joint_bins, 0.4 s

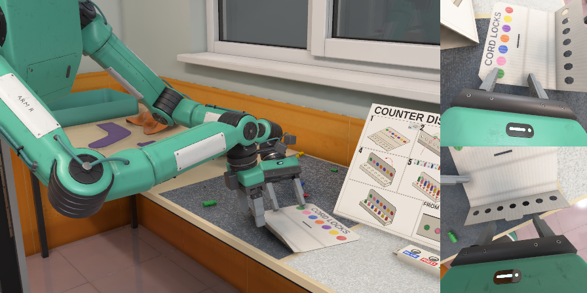R joints 46 16 -61 84 -137 88 22, 618 -34 59, 14 9 -99, 52 -85 0, 82. L joints 35 26 -44 74 64 -53 141, 692 128 17, 34 -56 -75, -86 -52 -1, 66. Torso joints 678. Camera 766 -1111 552, -19 94 -29, 98 19 -2

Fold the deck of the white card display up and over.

115 137 130 143 97 74 134 190 128 128 128 128 128 128 128 153 128
